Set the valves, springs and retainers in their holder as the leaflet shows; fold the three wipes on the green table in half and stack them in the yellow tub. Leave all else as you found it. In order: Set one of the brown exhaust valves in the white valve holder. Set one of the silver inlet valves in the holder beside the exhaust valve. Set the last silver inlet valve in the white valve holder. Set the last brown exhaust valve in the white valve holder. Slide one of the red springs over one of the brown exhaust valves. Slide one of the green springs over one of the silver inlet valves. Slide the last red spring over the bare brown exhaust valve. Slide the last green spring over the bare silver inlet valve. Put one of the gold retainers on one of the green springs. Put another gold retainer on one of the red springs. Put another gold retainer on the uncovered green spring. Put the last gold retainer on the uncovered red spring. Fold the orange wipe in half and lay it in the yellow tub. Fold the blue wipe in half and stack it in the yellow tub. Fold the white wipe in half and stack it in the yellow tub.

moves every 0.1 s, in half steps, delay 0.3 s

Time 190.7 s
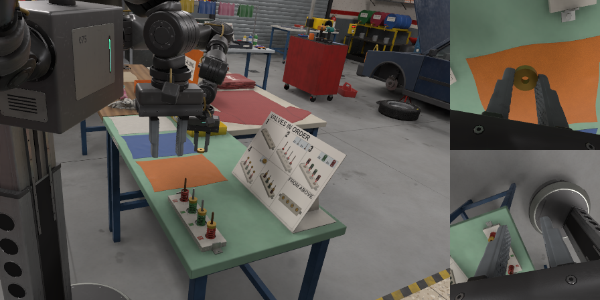C525 R477581402500600500407500463036e436493359 L486643543500600500400500492025e493550598

L477498421498508500500
L481498440500506500500
L486500456500504500500
L491500475
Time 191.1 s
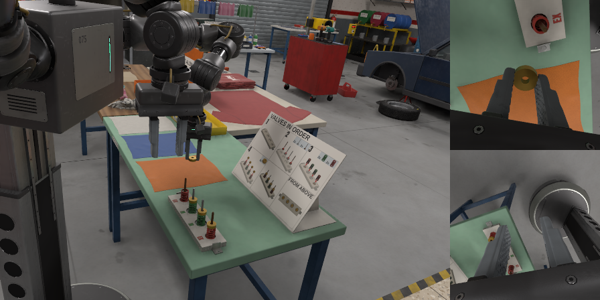C525 R477581402500600500407500463036e435493359 L481643525500600500400500498025e502548575

hold
hold
hold
hold
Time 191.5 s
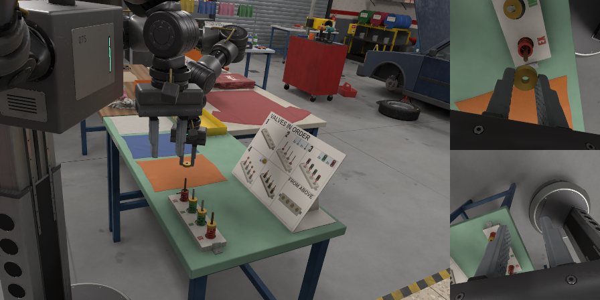C525 R477581402500600500407500463036e435493359 L478643515500600500400500501025e504549563

hold
L500502500
L500508500
L500512502
L500512502
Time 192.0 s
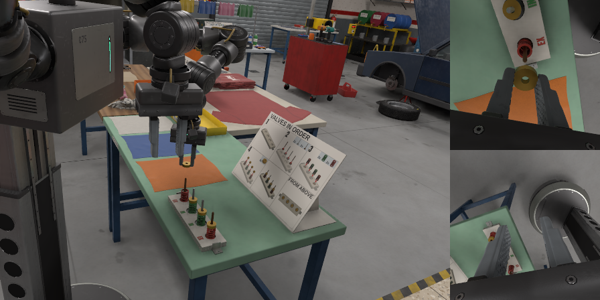C525 R477581402500600500407500463036e435493359 L477643515500600500400500501025e504549563

L500512500
L500512500
L500510500
L500510500
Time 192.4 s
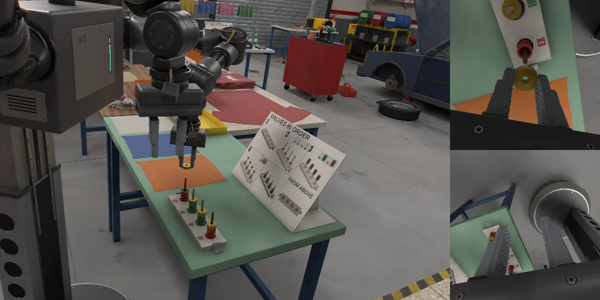C525 R477581402500600500407500463036e435493359 L478645515500600500400500501025e504551563

L500512500
L500512500
L500512500
L500512500
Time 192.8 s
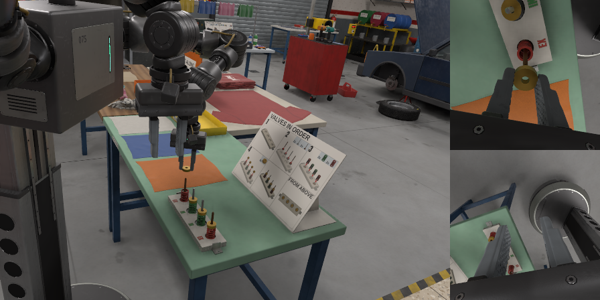C525 R477581402500600500407500463036e435493359 L478647515500600500400500501025e504553563

L500512500
L500512500
L498510500
L498510500
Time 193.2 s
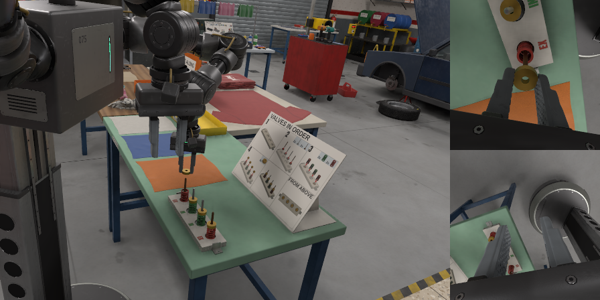C525 R477581402500600500407500463036e435493359 L478650515500600500400500501025e504555563

L500512500
L500512500
L500508500
L500506500
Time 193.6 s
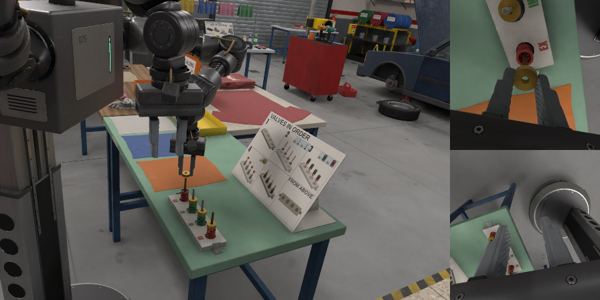C525 R477581402500600500407500463036e435493359 L477652515500600500400500501025e504557563

L500506500
L500506500
L500506500
L500506500
